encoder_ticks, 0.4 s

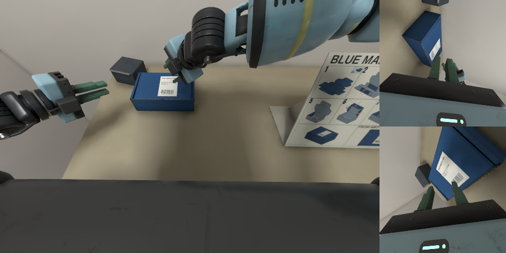R joints 143 15 -112 99 -106 39 142, 580 67 165, 48 48 -73, -52 -52 -68, 43. L joints 68 90 -47 136 -132 15 127, 489 265 178, 75 -57 -33, 27 -20 94, 14. Torso joints 343. Base. Head 1 60. Camera 202 1 447, 51 1 -86, 1 -100 0
3675,2224,775,3177,843,2492,3669,43,2822,3077,1514,3599,546,2217,3497,14,343,0,0,2048,2056,2726

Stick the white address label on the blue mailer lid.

3743,2350,776,3300,890,2509,3633,50,2822,3077,1515,3599,547,2218,3496,14,342,0,0,2048,2056,2726
